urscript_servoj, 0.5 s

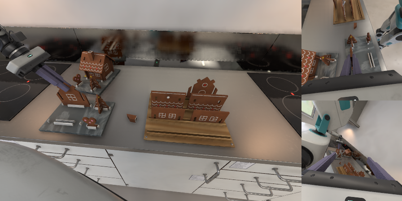R joints 19 50 61 132 -40 88 -21, 234 -239 413, 36 93 -7, 88 -32 35, 128. L joints 43 97 -45 73 -49 90 -92, 370 541 121, 21 -54 -82, -94 -35 -1, 7. Torso joints 390. Base. Head 25 44. Camera 144 35 455, 64 31 -70, 43 -90 0
servoj([0.3298, 0.8650, 1.0564, 2.3123, -0.7027, 1.5342, -0.3652]) # right
rq_move(0) # right
servoj([0.7526, 1.6885, -0.7912, 1.2757, -0.8639, 1.5716, -1.5981]) # left
rq_move(241) # left
set_torso([0.390])
set_base([0.000, 0.000, 0.0000])
set_head([0.4428, 0.7766])

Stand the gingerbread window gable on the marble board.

servoj([0.7521, 1.6898, -0.7940, 1.2752, -0.8624, 1.5701, -1.6012]) # left
rq_move(221) # left
set_base([0.000, 0.000, 0.0001])
set_head([0.4419, 0.7751])
